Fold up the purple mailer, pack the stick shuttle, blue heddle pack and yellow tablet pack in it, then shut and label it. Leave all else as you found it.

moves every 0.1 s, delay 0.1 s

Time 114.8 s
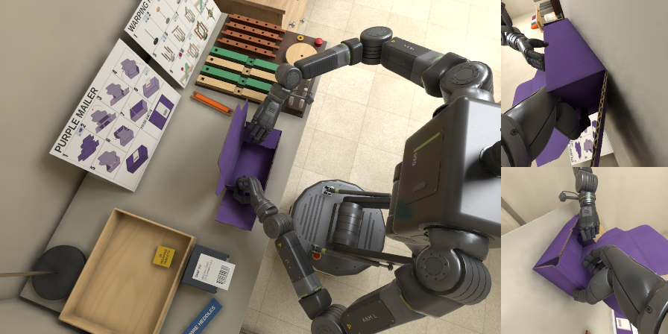C571 R508734359461591488475477406053t516511625i521581625m504578625r488575622l472577609e601690416 L485742311411540521477500403000t517462605i519449608m507454563r490457556l478458551e555711208

Rm500498500
Rt500512499
Rt500509500i500493500m500501501
R498502498501500499500t500508500
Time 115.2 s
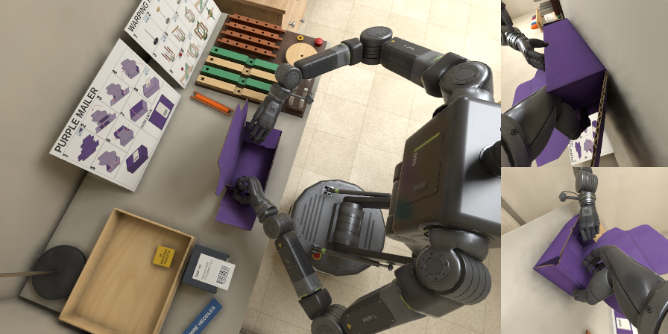C571 R508734359461591488475477406051t515512624i520581625m504576624r488573622l472576609e601690416 L485742311411540522477500403000t517462605i519449608m507454563r490457556l478458551e555711208

R497506496505500498500t500515498i500490499m500499500
R495511493510500497500t501522497i500488499m500496499
R494513491513500496500t501523496i500487498
R494517492513500496500t501524496i500486498m500496499r500498500l500498500
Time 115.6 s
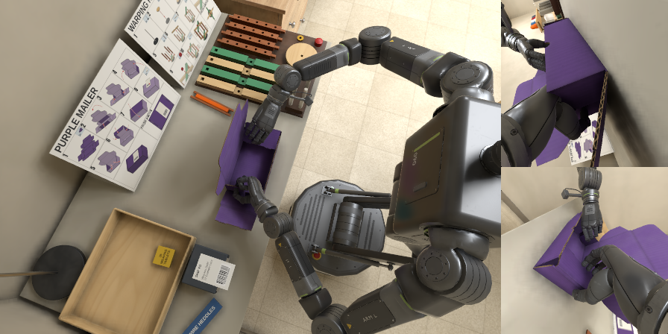C571 R508737358463593496474486404038t515521624i520573625m504574625r488573622l472575609e597689414 L485742311411540521477500403000t517462605i519449608m507455563r490457556l478458551e555711208

R495515495508500497500t501516497
R497516497t502519495i500493499m500493499r500495500l500495500
R499516499t502520495r500495500l500495500
R499515499500500500500t503522493i500494499m500494499r500495500l500495500
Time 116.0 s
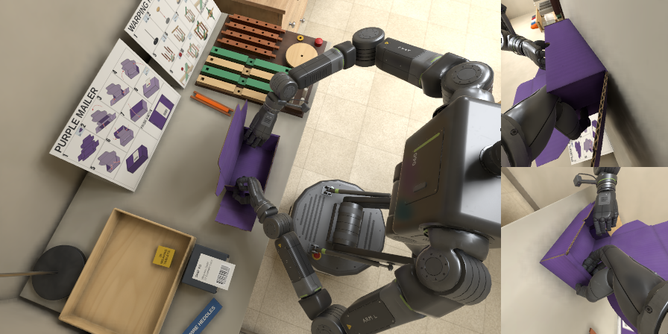C571 R506743358466594506473497404024t514527623i520563623m504568624r488570622l472572609e594689413 L485742310411540521477500403000t517463605i519449608m507454563r490457556l478458551e555711208

R498512499t504521494m500496500
R499508499t504522493i500491498m500495499r500496500l500496500
R499508500l500496500
R499508502t504523492i500487497m500495499r500496500l500496500
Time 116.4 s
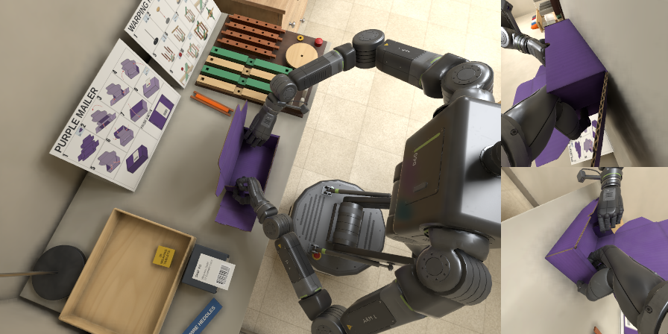C571 R506745359465594506473497404016t515532622i521563624m504563623r488564622l472567609e595690413 L485742310411540522477500403000t517463606i519449608m507455563r490457556l478458551e555711208

R499508502t504523492i500486496m500495499
R499508502t504524491i499485496m500494499r500497500l500497500
R500508502t504525490i499485495m500493498r500497500
R500508502t504525490i499485495m500493498r500497500l500497500
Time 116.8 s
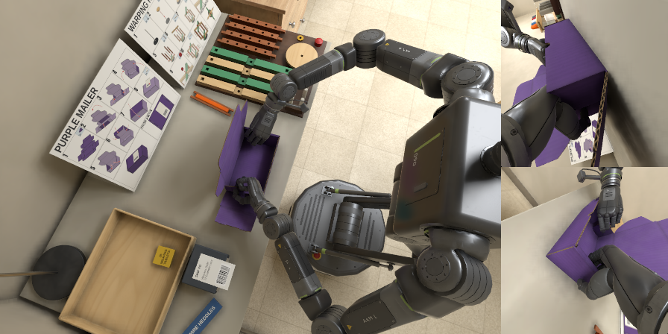C571 R506745360465594506473496404009t515536621i520560624m504560623r488561622l472563609e596690413 L485742310411540522477500403000t517463606i519449608m507455563r490457556l478458551e555711208

Rt504525489i500485495r500497500l500497500
Rt505524489i500485494m500494498r500497500
Rt505525489i499483494m500492498r500494498l501498500
Rt505526488i499483493r500494497
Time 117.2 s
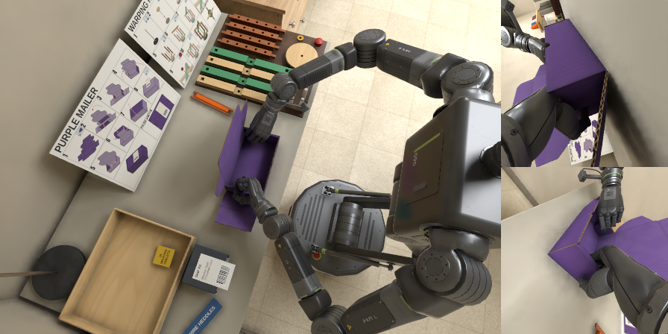C571 R507746361465594506473496404003t515539621i520557624m504558623r488558622l472559609e596690413 L485742310411540522477500403000t517463606i519449608m507455563r490457556l478458551e555711207

R499506500
hold
hold
R499507500
Rm501493496l499499500
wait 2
R499508500502500506500t504524489i498486494r501496499l500498499
R498508500504501514500t504517494i498490496m500495498r501497499
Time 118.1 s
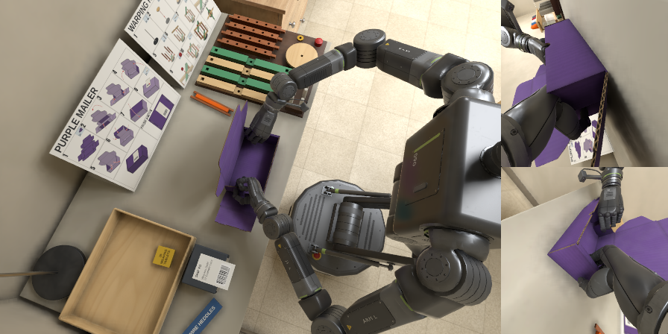C571 R506746361465593506474496404003t515538621i522556624m504557623r487558621l472558610e597690414 L485742310411540522477500403000t517463606i519449608m507455563r490457556l478458551e555711208

R498508499505501517500t503513495i499492497m500496498r500498499l500499500
R496508499505501518500t502510497i500494498m500497499
R496507499505501518500t502509497i500495498m500498499
R496506499504501517500t501508498i499497499r500499500
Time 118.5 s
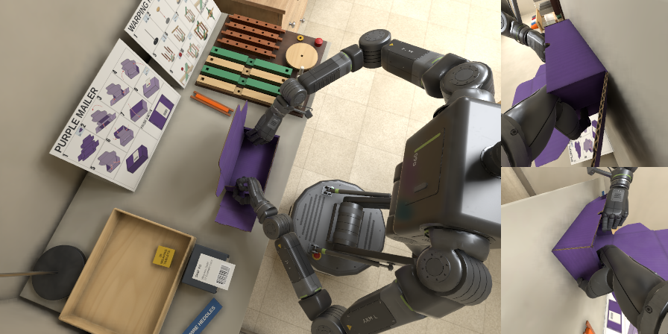C571 R506747361442581513473497404005t516536622i521556624m504557623r487557621l472558609e604694415 L485742310411540522477500403000t517463606i519449608m507455563r490457556l478458551e555711207

R497510499502501511500t500507499m500499500r501500500l501500500e509509497
R497513500t500507499i500499500
R498514501t500508498r500499500 L500509499501501503500
Rt500512497i500496500m500499501l500499500
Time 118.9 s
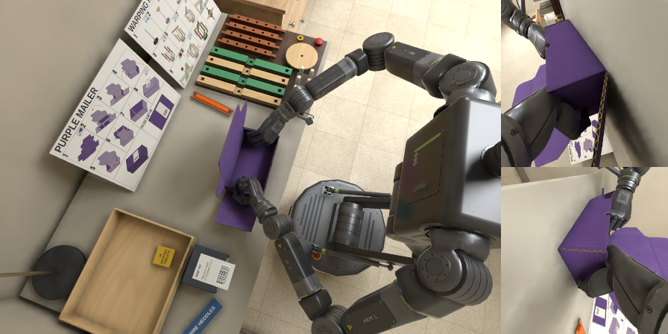C571 R505747360433573516473495404006t516534624i520555624m504556623r488557621l473558609e606695415 L485742310411540521477500403000t517463606i519449608m507455563r490457556l478458551e555711208

Ri500496499
Rt501509497i500497499
Rt501503499i500500499m500500499
Rt500499500i500501500m500501499r500501500l500501500
Rt500499500i500502500m500502499r500502500l500502500
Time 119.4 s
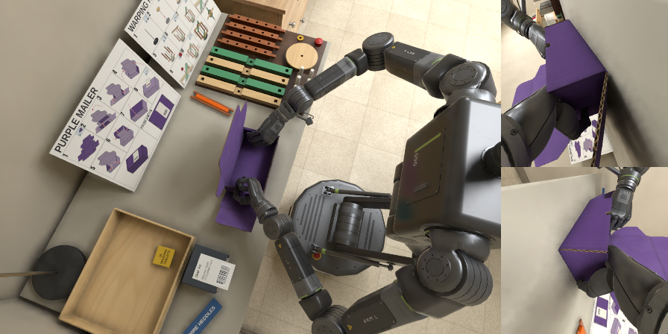C571 R505748360434573515473495404007t515533624i521555624m504556623r488557621l473557609e606695415 L485742310411540521477500403000t517463606i519449608m507455563r490457556l478458551e555711208

Rt500498500i500503500m500503500r500503500l500503500
Ri500504500m500503500r500503500l500504500
R499511502502500502500t501497499i500505500m500504500r500504500l500505500
Rt501497499
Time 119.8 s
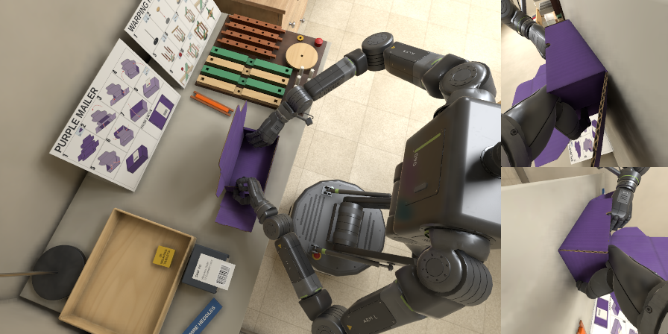C571 R505748360434573515473495404014t515530624i521559624m504560623r487561621l473562610e606695414 L485742310411540521477500403000t517463606i519449608m507455563r490457556l478458551e555711208

hold
Ri500502501m500502501r500503500l500502500
R500507504t500497501i500506501m500506501r500507500l500508500
R503487503t500497501i500506501m500506501
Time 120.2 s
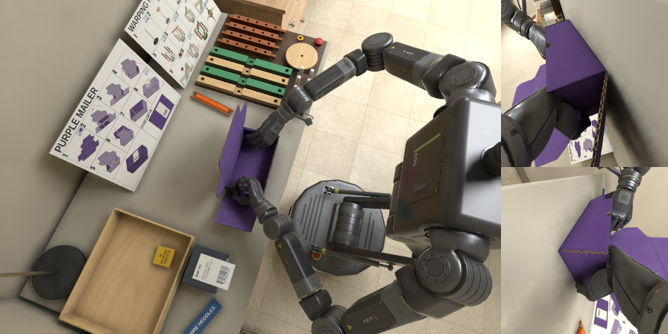C571 R505748360434573515473496404021t515527623i521563625m504564624r487565621l473566610e606695414 L485742310411540521477500403000t517463606i519449608m507455563r490457556l478458551e555711208

R506466503501501501500i500505501m500505501
R506459501499503500500r500502500
R505466500497505497500t500499500i500502500
R503470498496506495500
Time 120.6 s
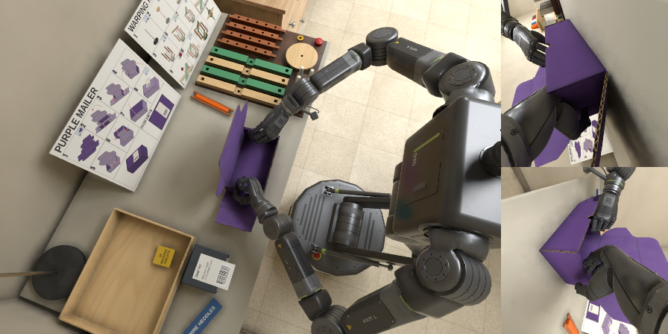C571 R508733360436575517469495405029t515525624i521569625m504569625r487570621l473572610e608692418 L485742310411540522477500403000t517463606i519449608m507455563r490457556l478458551e555711207

R502473499496506494500
R501483499497504496500
hold
hold
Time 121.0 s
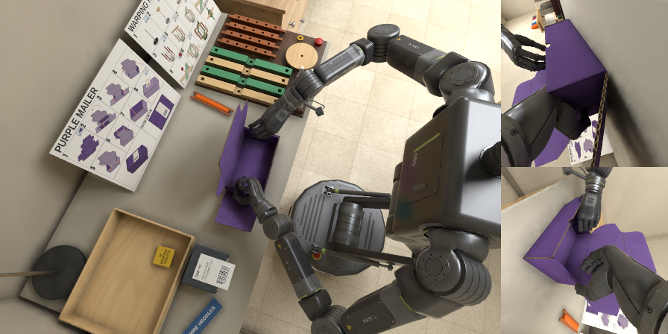C571 R509726360441579517463493407029t515525624i521569625m504569625r487570621l473572610e607690418 L485742310411540522476500403000t517463606i519449608m507455563r490457556l478458551e555711207

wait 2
R498500494499499496500t500496500i500503500m500504500r500504500l500504500 L499507499t503484491i504514489
R496500488498498491500t500491500i500509500m500510500r500509500l500509500 L499505499t501494498i501505497
R495500485498497489500t500486500i500514500m500515500r500513500l500511500 L499504499t500501500i500499500
R496500484498497489500t500487500i500512500m500512500r500512500l500510500 L499503499501501502500t500502500
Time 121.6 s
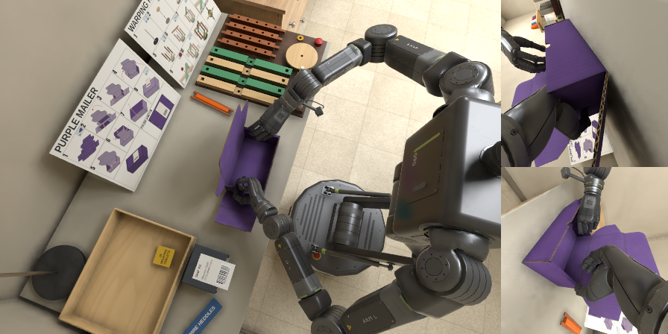C571 R508726357447584515465494407042t515519624i521575625m504576625r487576621l473578610e601689417 L485742310411540522476500403000t517463606i519449608m507455563r490457556l478458551e555711207

R497500484498498489500t500492500 L501496498499501496500t500503500i500498500
R497500485498498489500l500504500 L502488496497501489500t500503500i500498500
R497499485498497489500 L503481496496501485500t500505500i499493500m500500502r500501501l500501501
R497499485498497489500 L504480496496501484500t500510500i498487499m500501505r500503503
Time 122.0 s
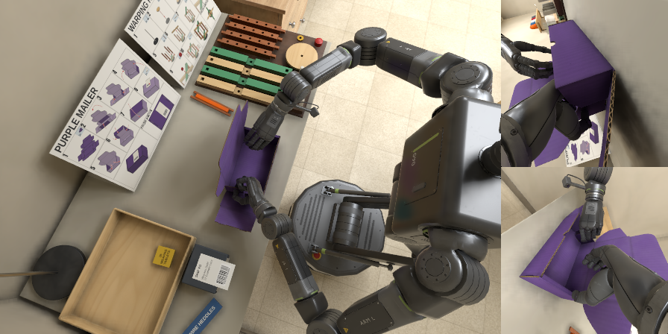C571 R507727350461592511467497405061t515508624i521585625m504585625r487586621l473587610e592688412 L486739309416550521475500403001t517466606i519446608m507455563r490457556l478458551e546701204

R497500486498497490500 L505481496496501484500t500510501i498487499m500502507r500502506l500501504
R498500485498497490500l500501500 L504480495495501483500t500506501m500501507r500501504l501503505
R498500485498498489500 L504480496495501482500t500501500m500500506r500500503l501502506
R498502486498498489500l500500499 L504480496495501482500t500499500r500500502
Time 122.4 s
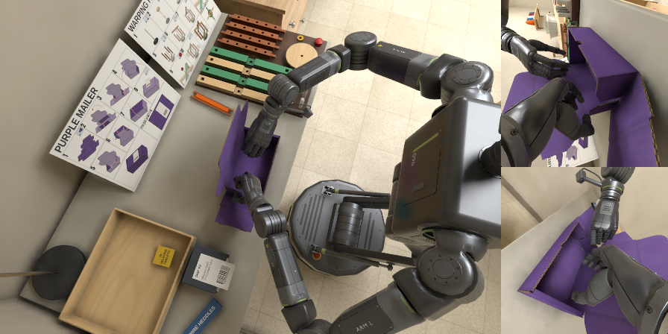C571 R506727343476597506472499404062t515508624i521585625m504585625r487586621l473589609e584687406 L488731307431570518474500403017t517476606i517432608m507457571r490460561l478461555e537686203

R498519492498498489500l500499500 L505480496495501482500l500499503
R499536498497499490500 L505480495496501483500r500500502l500500502
R499545501497500489500l500500499 L504482487498501484500r500500502
R500543501497501490500l500500499 L501483476501501485500m500500501
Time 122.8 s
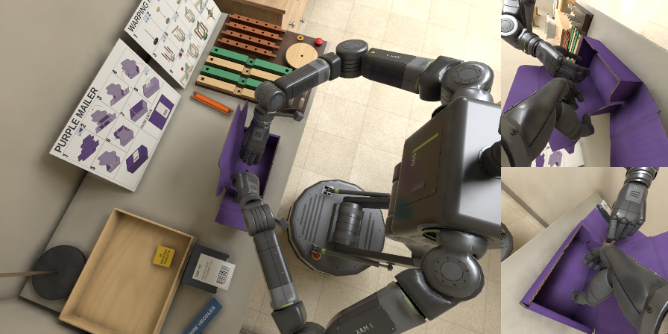C571 R506738340492600502473500404062t515508624i521585625m504585625r487586621l474584611e580691399 L490724305452586515473501404016t517475606i517432608m507456574r491460564l478461559e533677203

R500531500498500494500l500500499 L500483470502501486500r500500502
R501517500l498506498 L500484470503501486500
R501510500l498507498 L500484471503501486500
R502514501m500501501 L500485473502501487500
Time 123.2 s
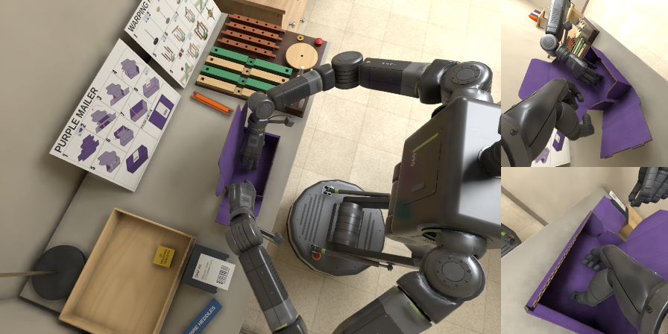C571 R505748340500600499473499404062t516507624i521584625m504585625r487586621l474583611e579694395 L491717292471594518472510404016t517475606i517432608m507456574r491460566l478461560e536673195

R502515502 L500491485501500492500
Rt499503501i500503501m500502501l500500499 L499497496
Rt499504501
Ri500504501m500503501l499504499
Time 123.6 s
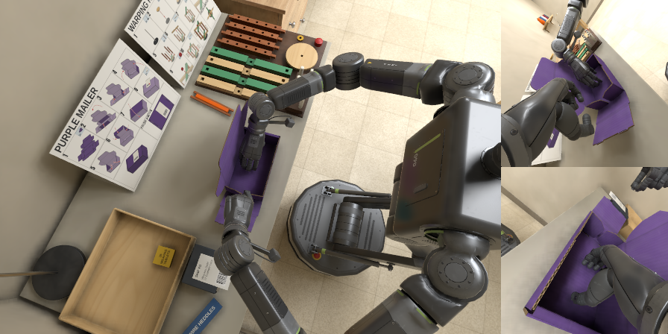C571 R505748340499600499473499404062t516506624i521583625m504584625r487586621l474582611e578694395 L492714287480596520473514405016t517475606i517432608m507456574r491460566l478461560e537672194

Rt499505501
Ri500505500
Rm500503501l500501499 L498501501
Rt498505500i500505500l500501499 L498502501
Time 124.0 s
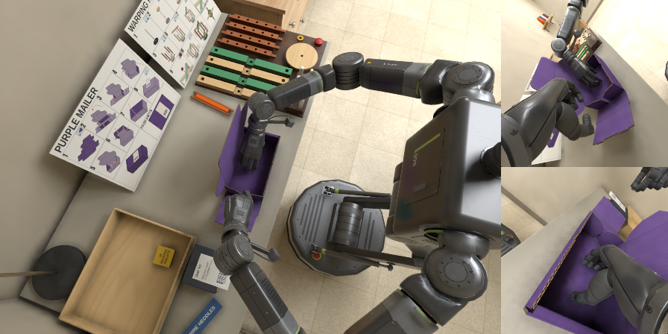C571 R505748340499600500473500404062t516507625i521584626m504585625r487586621l473586610e578694395 L492714287480596520473514405016t517475606i517432608m507456574r491460566l478461560e537672194

Ri500506500l499503499
Rt498505500m499503501
hold
Rt497505500l500500499
Rt497506500i499506500 Lt500500501i500499502
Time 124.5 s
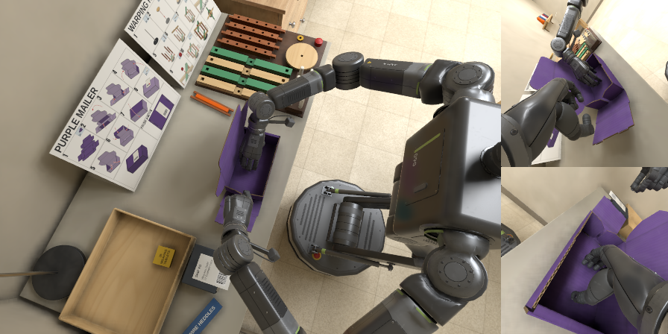C571 R505748340499600500473499404062t516507625i521584626m504585625r487586621l473585610e578694395 L491715287480596520473514405016t517475606i517432608m507456574r491460566l478461560e537672194

L498500501t501506509i499491511m499499512r499501505l501500501
Ri500507500l498506498 Lt501519517i500477517m498491532r499499525l501502514
Ri500507499 Lt500530515i502472513m498463546r496473550l499490538
Rm500503500 Lt500529507i504477505m498441536r496447549l493458546
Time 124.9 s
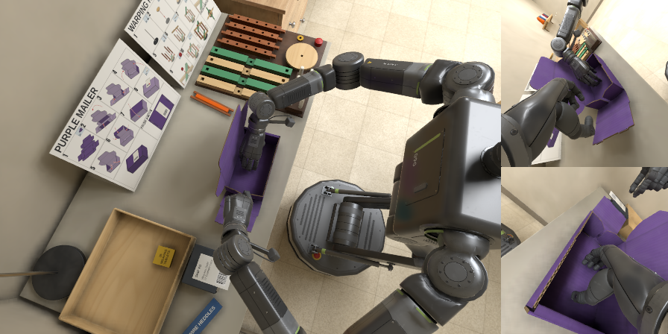C571 R505748340499600500473499404062t515508625i521585626m504585625r487586621l474582611e578694395 L491715287480596520473514405039t518487620i516414623m505452599r490461583l480464569e537672194

Ri500503499 Lt498519500i504489500m500449516r498438527l492438528
Ri500496500l500500499 Lt498508499i503494499m500473502r501465507l495450505
R502515502t497508500i500495501l499504499 Lt498503499m500491499r501483498l499473493
Ri500494501m499504502 Lm500497500r500492498l500490495
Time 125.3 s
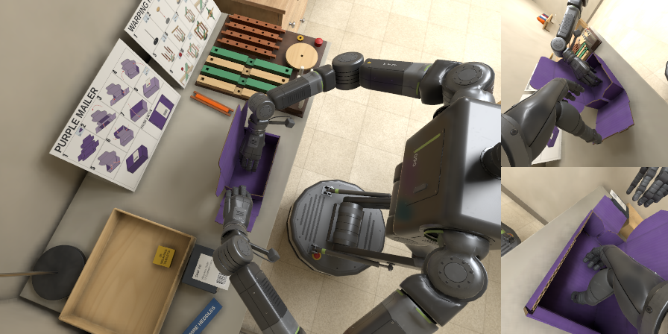C571 R505749340500600501473501404066t515507624i521591625m504585624r487586621l474582611e578694395 L491715287480596520473514405096t516512623i521396625m504396625r487400624l472403606e537672194

Rt498506500i500496501m500502502 Lt499498501i500505501m500503500r500497498l500502501
Rt499509500i500494501m500499501 L497502496500500499500t500493501i500512501m500509500r500506499l500509504
R502515503500500499500t500513499i500492500m500498500 L496503490501501498500t500487501i500514501m500512500r500511500l500510505
Rt500516499i500491500m500498500 L495504487501501497500t500487501i500512500m500512500r500512500l500511503
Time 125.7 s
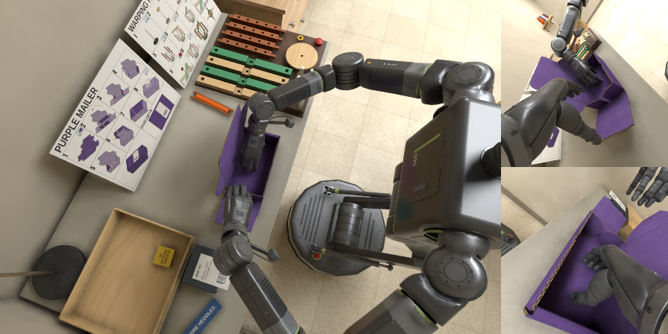C571 R505748340499600500473500404066t516506624i521589625m504584625r487586621l473587610e578694395 L491715285481596520473515405091t515509624i521404626m504401625r487400622l472406607e538673193

L494504487501500497500i500511500m500512500r500512500l500512501e503498495
L494504487501500498500t500496499i500511500m500512500r500512500l500505500e503497495
Rt500512500 L495504488501500498500t500497498i500505500m500512500r500512500l500504500
Rt500509500i500494500m500499500 L495504488501501498500t500492499i500505500m500505500r500505500l500502500
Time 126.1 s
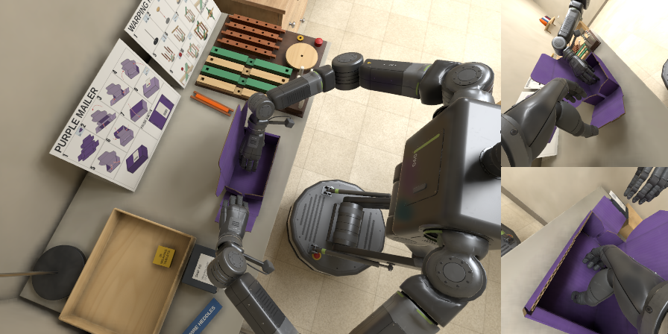C571 R505748340500600500473500404063t516508624i521588625m504584625r487586621l473587610e578694395 L489717279484596522473517405064t515496625i521419626m504416625r487415622l472417609e540672191

Rt500506500m500500501 L495504487501501498500t500490500i500504500m500505500r500505500l500503500
R503515503t500505500i500496500 L495504487501500497500t500498500i500502500m500502500
Rt499504501m500501501 L495504488501500497500t501487499i500509499m500506499
Rt499504501 L495503488t500497500i500501500m500501500
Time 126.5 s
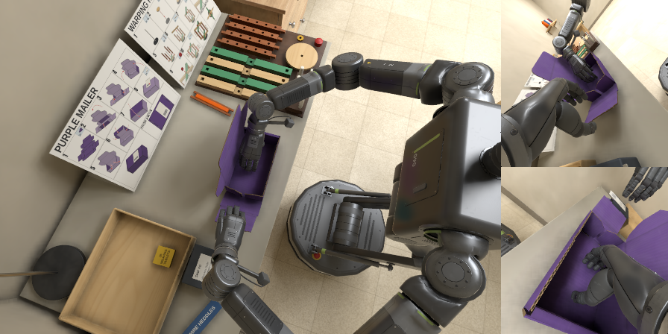C571 R505749339500600500473500404062t516507624i521588625m504583625r487586621l473587610e578695395 L487719273488596524473520406052t515489625i521422626m504422625r487422622l472420609e541673190

Rt499503501m500502501 L495504488501500498500t500497500i500501500m500501500
Ri500497500 L495504487501500497500i500496500m500498500
L496504488501501497500m500499500
Rt499502500i500498501 L495504488
